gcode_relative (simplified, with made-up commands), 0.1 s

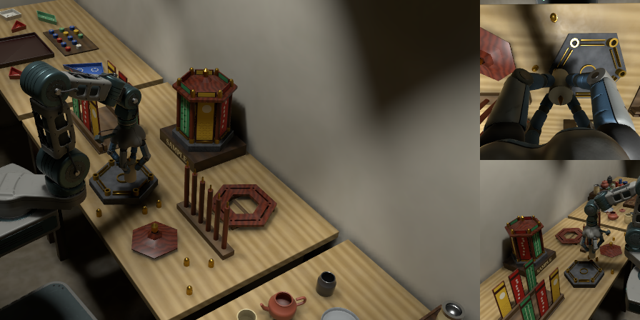R 419 -87 154, 0 -1 -100, 80 60 -1, 33, tips 0 -25 157, 27 0 157, 0 27 157, -26 0 157. Base. Camera -358 -1305 1269, 58 55 -60, 72 -69 8

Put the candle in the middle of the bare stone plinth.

G91 G1 X6.7 Y19.9 Z-6.9 A0.0 B0.0 C0.0 S18.6
